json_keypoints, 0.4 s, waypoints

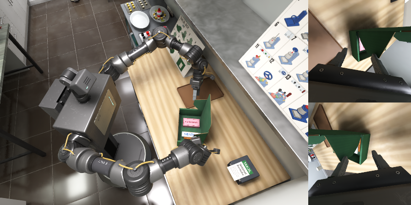R 645 -50 175, -5 52 -85, 36 -78 -50, 71. L 612 272 175, 5 -52 -85, -20 -84 50, 72. Base. Camera 582 -426 1183, -19 51 -84, 97 22 -9
{"right": {"points": [651.1, -112.3, 277.0, 628.0, -13.8, 198.0, 661.1, -85.3, 151.9]}, "left": {"points": [606.5, 334.7, 277.1, 602.6, 233.3, 198.1, 621.3, 310.8, 151.6]}, "base": [0.0, 0.0, 0.000]}

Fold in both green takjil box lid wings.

{"right": {"points": [682.9, -110.1, 252.2, 631.5, -8.3, 193.0, 713.5, -28.9, 157.5]}, "left": {"points": [637.2, 339.0, 252.5, 606.1, 229.0, 193.4, 683.7, 265.7, 157.4]}, "base": [0.0, 0.0, 0.001]}
